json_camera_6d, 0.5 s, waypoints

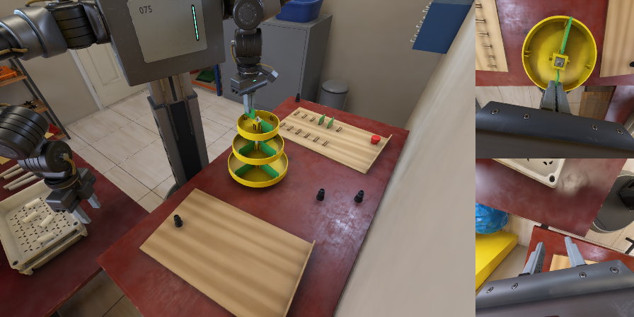R -411 149 664, 5 74 67, 11 -68 73, 40. L 39 -168 800, 5 73 68, -78 45 -43, 2. Base. Camera 679, -5 -73 -68
{"right": {"position": [-0.411, 0.149, 0.664], "rotation": [-0.993, -0.035, 0.114, 0.108, -0.675, 0.730], "gripper": 0.040}, "left": {"position": [0.039, -0.168, 0.800], "rotation": [0.623, 0.509, -0.595, -0.781, 0.450, -0.433], "gripper": 0.002}, "base": [0.000, 0.000, 0.000]}

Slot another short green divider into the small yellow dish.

{"right": {"position": [-0.411, 0.149, 0.664], "rotation": [-0.993, -0.035, 0.114, 0.108, -0.674, 0.731], "gripper": 0.040}, "left": {"position": [0.040, -0.159, 0.807], "rotation": [0.623, 0.508, -0.595, -0.781, 0.450, -0.433], "gripper": 0.000}, "base": [0.000, 0.000, 0.000]}
